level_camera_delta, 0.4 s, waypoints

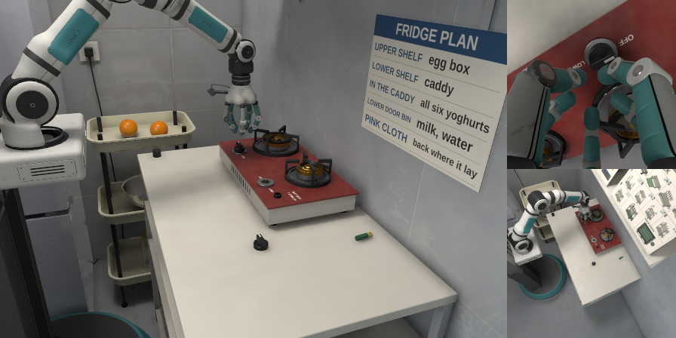R -33 462 1307, 1 100 0, 90 -1 44, 39, tips 0 -22 146, 23 -8 146, 17 25 146, -17 25 146, -24 -8 146. Base. Camera 626, 1 42 91, 100 -2 0

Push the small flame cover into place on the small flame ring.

R545489444500470501529t500482500i517495500m509512500r491513500l483495500
